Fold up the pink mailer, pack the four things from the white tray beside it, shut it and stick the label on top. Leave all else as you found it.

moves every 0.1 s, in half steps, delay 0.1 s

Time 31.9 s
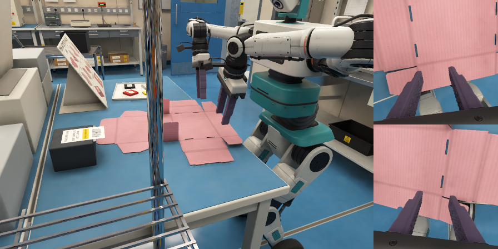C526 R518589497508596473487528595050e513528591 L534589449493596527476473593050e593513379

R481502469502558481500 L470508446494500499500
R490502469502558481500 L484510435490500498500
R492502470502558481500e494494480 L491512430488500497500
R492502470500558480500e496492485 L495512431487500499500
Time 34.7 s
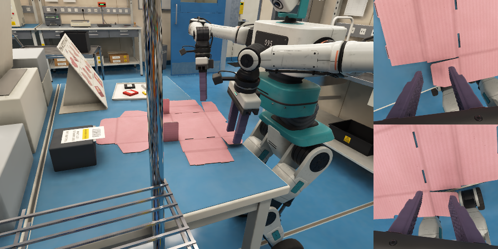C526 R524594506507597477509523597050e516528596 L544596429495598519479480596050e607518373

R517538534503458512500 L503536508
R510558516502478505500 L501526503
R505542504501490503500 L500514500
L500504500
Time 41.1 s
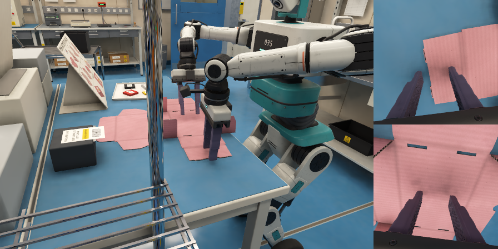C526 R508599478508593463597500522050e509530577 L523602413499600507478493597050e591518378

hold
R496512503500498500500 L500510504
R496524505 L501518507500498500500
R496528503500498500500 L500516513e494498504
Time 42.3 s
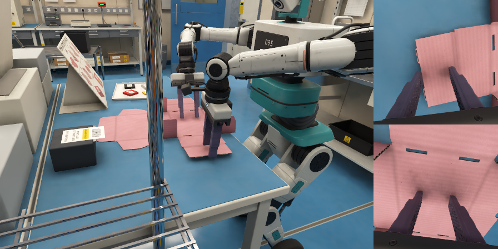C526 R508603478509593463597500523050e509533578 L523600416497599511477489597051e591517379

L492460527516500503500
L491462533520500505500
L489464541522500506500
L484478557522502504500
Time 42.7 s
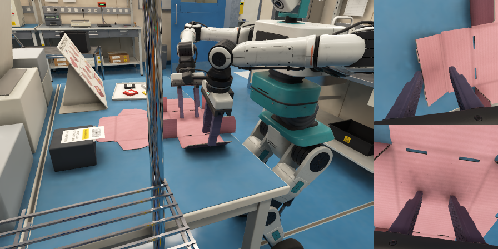C526 R508603478509593463597500523050e509533578 L522591420494598521477479595051e594516378

L480494570522502504500
L478512580520500505500e479506508
L481530573518500504500
L493552519519500502500
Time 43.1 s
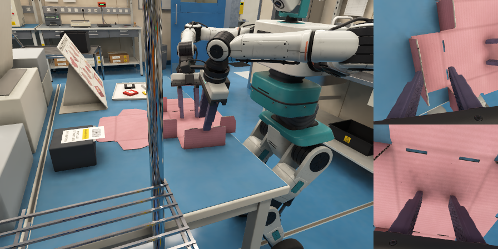C526 R508603478509592463597500523050e509533578 L519586435491594533478466591049e591516379

L506562468521500503500
L507548457517500506500
R499524502 L505544471512500503500
L498528499505500503500
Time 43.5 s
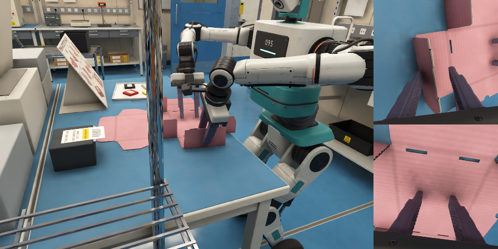C526 R508603478509592463597500523050e509533578 L520598431490589544479455587050e595524376

L492508523
L488486534502500501500
L486470544
L485458550500502500500e475470515
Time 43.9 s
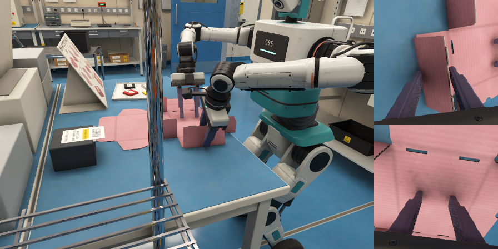C526 R508603479509593464597500523050e509533578 L519598433489589544479455587052e595525375

L486456558496502498500
L484462561492500498500
L484476567492500498507
L482494571493502497500
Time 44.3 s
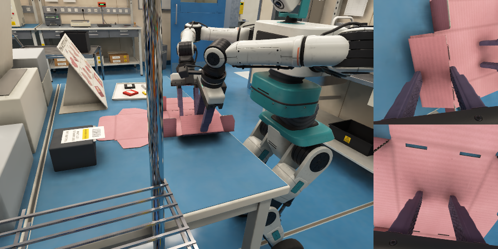C526 R508603479508593464597500523050e509533578 L517589441491594534478465591054e589517380

L484512567496502498500
L487524551504502500500
L493532530511502501500
L503534495509502500500
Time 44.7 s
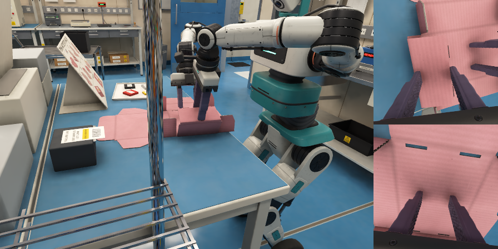C526 R508603479508593464597501523050e509533578 L515584449493597524477475594054e579510388

L511526463506500501500
L515496439e549508466
R503522499 L519454423504500500510
R503510499 L518410424496500498500
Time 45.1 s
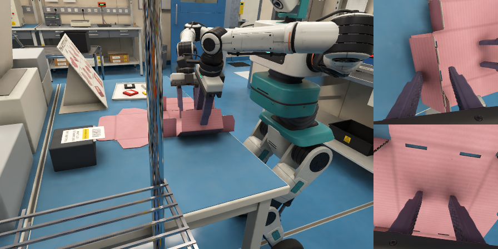C526 R508603479509593464597500523050e509533578 L518584438493596527477472593050e585512383

R503492499500498500500 L514394442494496495500
R501456507499492502500 L502428490498476490500e499462515
R495426520500484504500 L494476532503454484494e481470522
R490444540503468508500 L487500551507444481500e471478524
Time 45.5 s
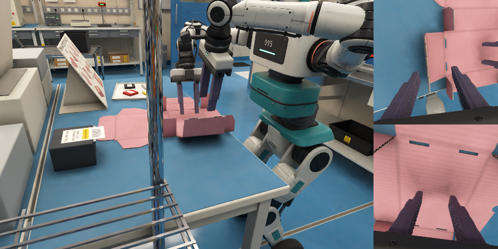C526 R508597480509593464596501528050e509531578 L520567431494597525464474590060e592506382

R487478556506454511500 L486504553509444482500
R485498564507448514500 L487504551508444484500
R486504567507446514500 L490504550508442484500
R487508565507446514500 L487504551509442485500
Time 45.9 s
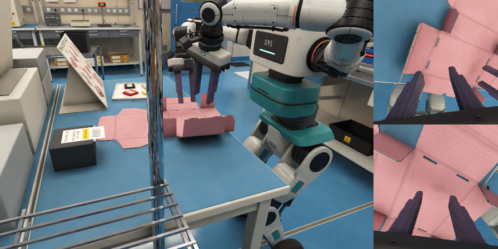C526 R505592493511595471580508559050e511528585 L517568443496596529427478564050e586502387

R485508564507446514500 L487504551510444483500e483482523
R483508565507446514500 L487504551510444483500
R483508565507446514500 L485502550508442484500
R483508565507448514500e514496531 L487508551508442484500
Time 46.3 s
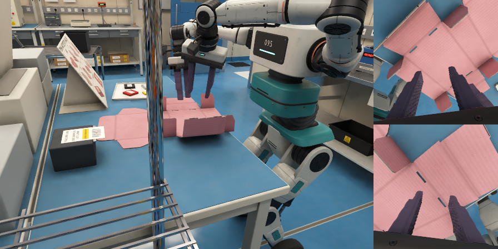C526 R502593507511597480548512587050e514529592 L514568454495594533404486525050e582499392

R483508565505448513500e516494532 L488518550509444485500
R484506563507446514500 L489542543509450486500
R484510563507446514500 L489570537508458488500
R484518563507446514500 L494594522505474494500e473520510
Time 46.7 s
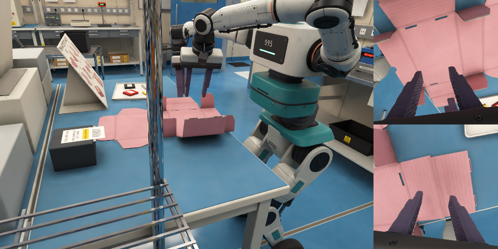C526 R498594521506599488508511599050e517528600 L511575465492593536401498484050e577496397

R484526559507450512500 L498604508e473530505
R489540537505468509500 L500594500
R496550514503486504500 L499574497500500500500
R499534502 L500540500
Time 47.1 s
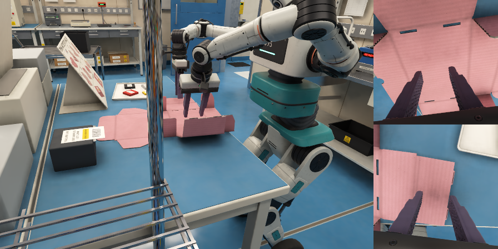C526 R495602532502600493478507597050e521531606 L511596466491593537403500477050e571503399

R498512499
hold
hold
L497514501
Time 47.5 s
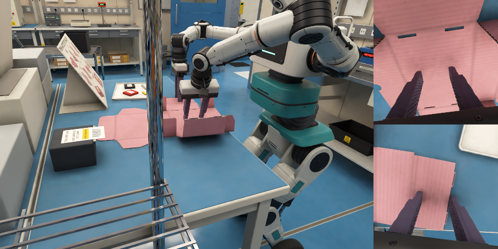C526 R495604532502600494477506597050e521532606 L511599467491593536403500476050e570505399

L496528505
R496502498 L496530503500498500500
R495502497497498501500 L498526499
R496502494 L498524499
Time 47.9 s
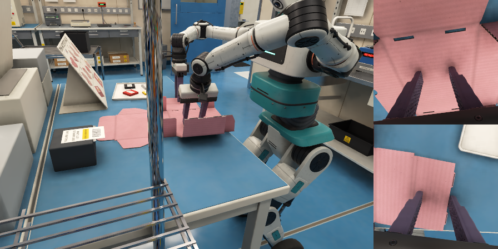C526 R495604532501600494477507597050e521532606 L510603467491593536403500476050e568507400

R498502490 L499528497
R498494490496500498500
R498484490493500497500
R499474488490498498500
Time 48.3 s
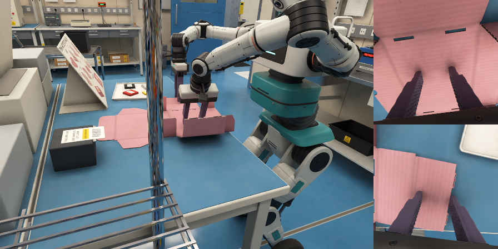C526 R495603531502600492476508597051e521532606 L510603467491593537403500476050e568507400

R501466485488498497500
R501462478486500498500
R504460473484500497500 L498528499
R505460465482498496500
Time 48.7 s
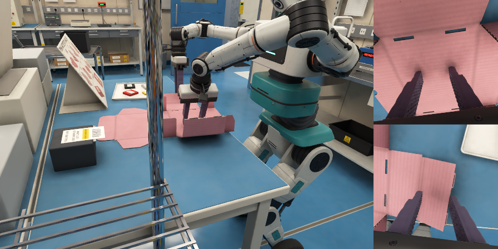C526 R495596530503599485477515596051e523531608 L510603467491593537403500476050e568507400

R507464457480498495500
R510478445478500494500e496496494
R515492436479500492500e492502489
R516500428481500493500e487502481
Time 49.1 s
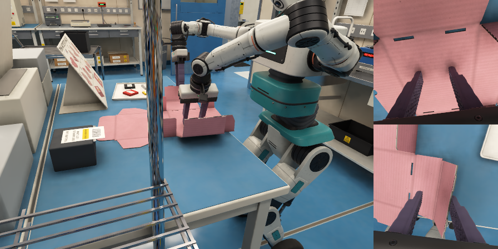C526 R497589520506596472477529593050e523530608 L510603467491593537403500476050e568507400

R514508433484500497500e487506481
R502524477484500497500e508522515
R490540526483500494500
R488548541485500495500
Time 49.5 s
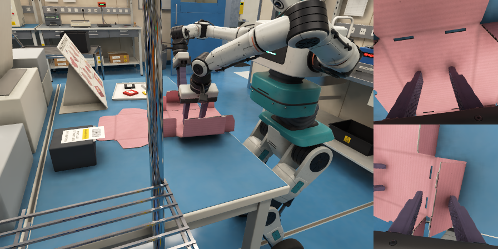C526 R499593512509592461478540589050e521532606 L510603467491593537403500476050e568507400

R490546531488500497500
R494530513
hold
hold
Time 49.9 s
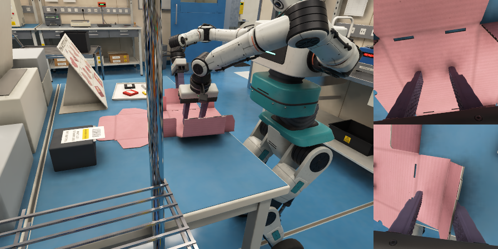C526 R498600518511588455479547586050e527537614 L510603467491593537403500476050e568507400

R497502501
R497504501503500499500
R497510496516498503500
R496516489531498506500
R497516488534500507500
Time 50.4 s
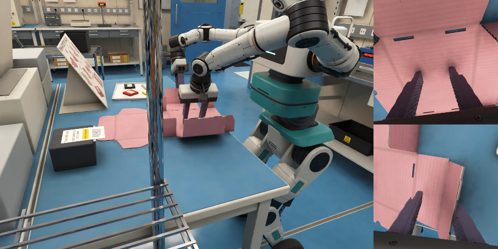C526 R498601518510591459478542588050e525537612 L510603467491593536403500476050e568507400

R496512489532500508500
R500508491518500504500
R500502491
R499494493498500499500
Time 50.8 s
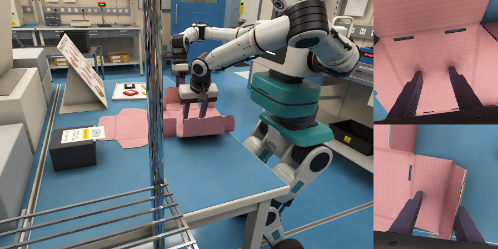C526 R498603515506598479476521595050e518534601 L510603467491593537403500476050e568507400

R498486490492500498500
R500480487488500497500
R501474483486500496500
R504468473485500495500
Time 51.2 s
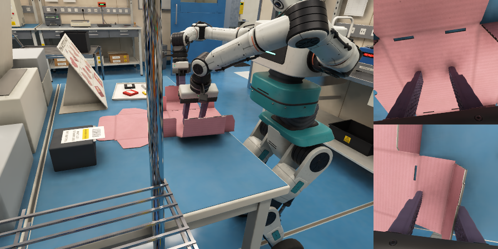C526 R499600514507597475477526594050e518534602 L510603467491593537403500476050e568507400

R506466468482500496500e504494506
R505480471e503492504
hold
R500504491496498498500
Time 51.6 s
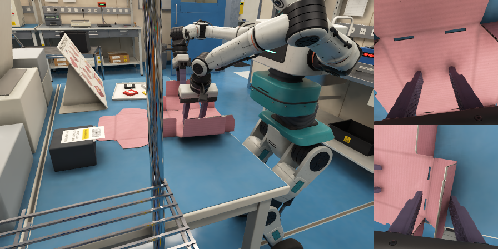C526 R500593510508594466478535591050e519532603 L510603467491593536403500476050e568507400

hold
hold
R501492485493500497500
R505482471489500495500
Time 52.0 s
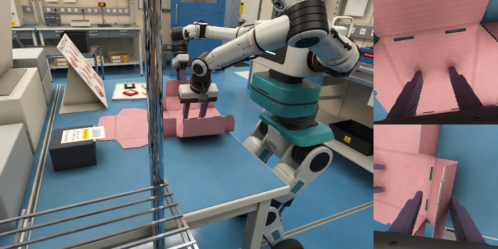C526 R500593509508593465477536591050e519533603 L510603467491593537403500476050e568507400

R507482461496500498500
R510486456504500502500
R511494454510500502500
R509502458514500502500
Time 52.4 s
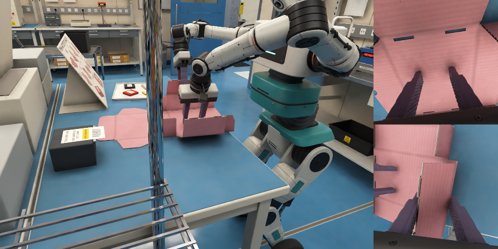C526 R501589502509593463478538590050e517531599 L510603467491593537403500476050e568507400

R505504471
R500504491502498501500
R492502523502498501500
R484494552506500501500
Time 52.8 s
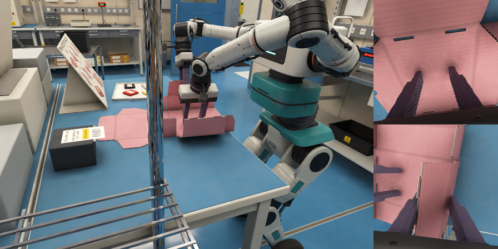C526 R503589497507595470477530592050e513529590 L510603467491593537403500476050e568507400

R478470571
R476442579 L501526498
R477410573504500500500e527464541 L501512498
R483396556507504499500e517450515 L499490497
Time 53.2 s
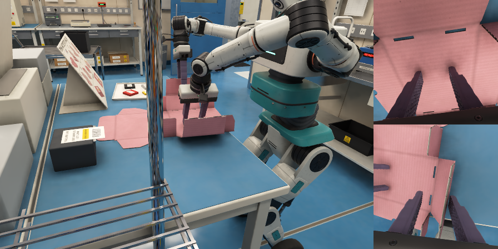C526 R499582512506596473477528593050e518527601 L510603467491593537403500476050e568507400

R496432509506524492500e501464489 L501442494499506502500
R510480469505546485500 L503396488497514505500
R515502450502556481500 L507394470495532511500e542464480
R513506449500558480500 L514412451493552514500e542482471
